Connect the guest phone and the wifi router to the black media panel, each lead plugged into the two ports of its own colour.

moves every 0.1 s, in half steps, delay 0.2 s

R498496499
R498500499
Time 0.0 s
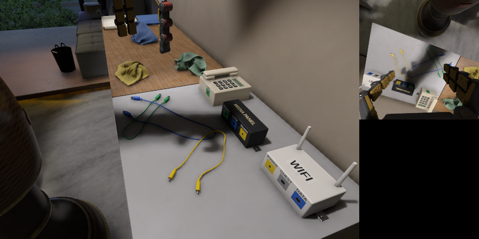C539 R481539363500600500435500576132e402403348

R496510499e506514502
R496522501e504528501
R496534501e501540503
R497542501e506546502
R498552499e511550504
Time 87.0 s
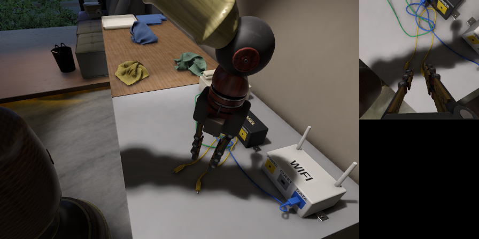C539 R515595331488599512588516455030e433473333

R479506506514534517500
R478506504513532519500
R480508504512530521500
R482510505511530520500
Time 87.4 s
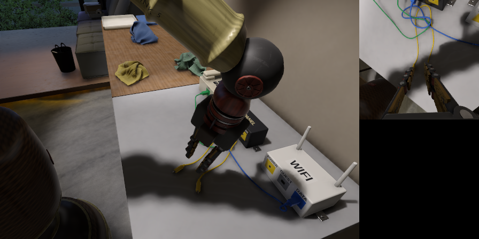C539 R511597332481595526571531437030e436476329

R484510505509526518500
R486508506506518514500
R490508505504510508500
R492506506501506503500
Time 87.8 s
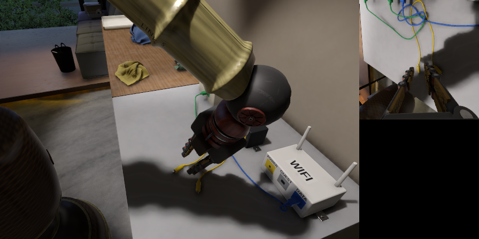C539 R508600333474589537553545428030e439480325

R493504502
R496500501500500500500
hold
hold
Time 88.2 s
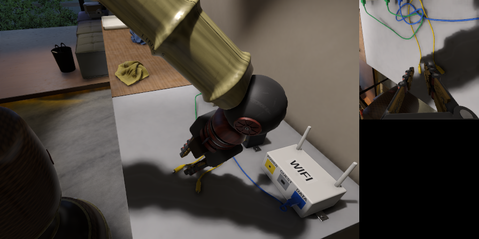C539 R507602334474588539549547426030e440481324

hold
hold
hold
R497496501
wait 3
R492500504492498493500
R489504507483496488500
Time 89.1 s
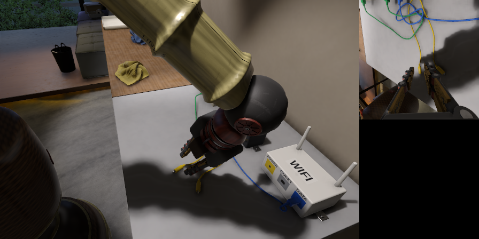C539 R507602334474588539549547427030e440482324

R488504513476496482500
R485506514473496479500
R486508512471496478500
R486510512469494478500
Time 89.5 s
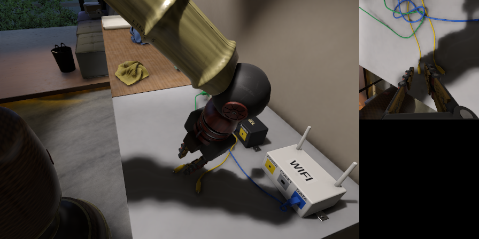C539 R506603336479593529554536424030e436477328

R488510511471494478500
R488512511472494481500
R492514506481496488500
R494516505492498493500
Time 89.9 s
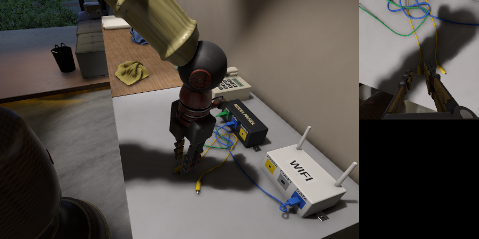C539 R504606338494599509560511421030e428470336

R497512501
R498506499
R498500499
R498498499498500499500
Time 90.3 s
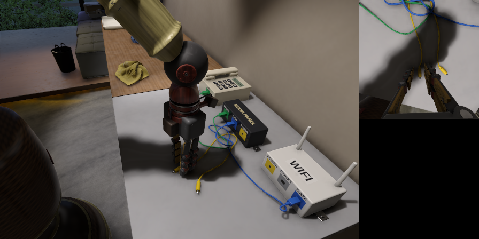C539 R503610339499600500562500421030e426469339

hold
R497496501
hold
hold
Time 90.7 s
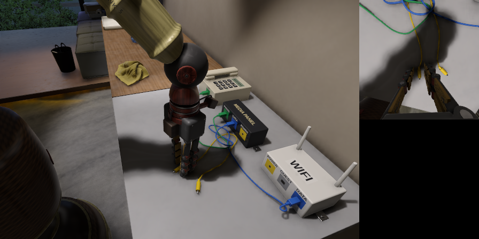C539 R503610339500600499562500421030e426470340

hold
hold
R498496499500500500470
hold
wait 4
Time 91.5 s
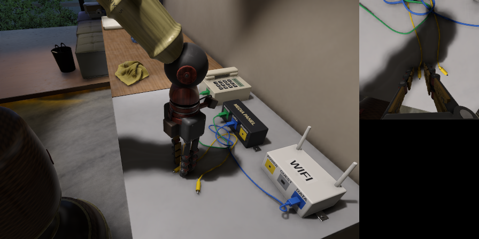C539 R503610339499600499562500421027e426470340

hold
hold
hold
hold
